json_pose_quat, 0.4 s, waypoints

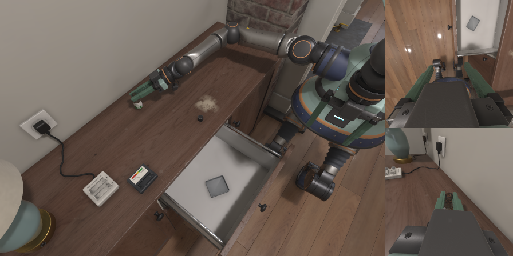R 555 -662 302, 81 -47 -34, -50 -87 0, 18. L 409 -35 464, 0 0 -100, 0 -100 0, 80. Camera 842 -100 932, -41 -38 -83, -63 78 -4
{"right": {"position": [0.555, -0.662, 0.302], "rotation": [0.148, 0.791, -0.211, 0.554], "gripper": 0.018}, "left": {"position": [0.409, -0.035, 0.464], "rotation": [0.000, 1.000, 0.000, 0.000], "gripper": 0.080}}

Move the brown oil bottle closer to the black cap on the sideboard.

{"right": {"position": [0.553, -0.662, 0.294], "rotation": [0.148, 0.791, -0.212, 0.554], "gripper": 0.000}}
